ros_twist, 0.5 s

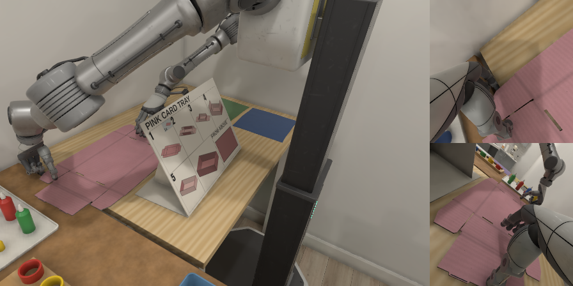R 503 20 26, -1 17 -99, -3 99 17, 104, tips 9 -9 133, 25 112 135, 7 113 135, -11 113 131. L 590 421 6, -42 -1 -91, -91 -2 42, 42, tips 12 -11 130, 16 -91 132, 7 -47 80, -11 -43 71. Base. Camera -196 785 630, 40 -74 -54, -86 -51 7

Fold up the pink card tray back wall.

right_twist: {linear: {x: 0.000, y: 0.000, z: 0.000}, angular: {x: 0.00, y: 0.00, z: 0.00}}
right_gripper: {position: 0.104}
right_thumb: {thumb_x: 0.000, thumb_y: 0.000, thumb_z: 0.000}
right_index: {index_x: 0.000, index_y: 0.000, index_z: 0.000}
right_middle: {middle_x: 0.000, middle_y: 0.000, middle_z: 0.000}
right_ring: {ring_x: 0.000, ring_y: 0.000, ring_z: 0.000}
left_twist: {linear: {x: -0.017, y: 0.000, z: 0.000}, angular: {x: 0.00, y: 0.00, z: 0.00}}
left_gripper: {position: 0.042}
left_thumb: {thumb_x: 0.000, thumb_y: 0.000, thumb_z: 0.000}
left_index: {index_x: 0.000, index_y: 0.000, index_z: 0.000}
left_middle: {middle_x: 0.000, middle_y: 0.000, middle_z: 0.000}
left_ring: {ring_x: 0.000, ring_y: 0.000, ring_z: 0.000}
cmd_vel: {linear: {x: 0.000, y: 0.000}, angular: {z: 0.000}}
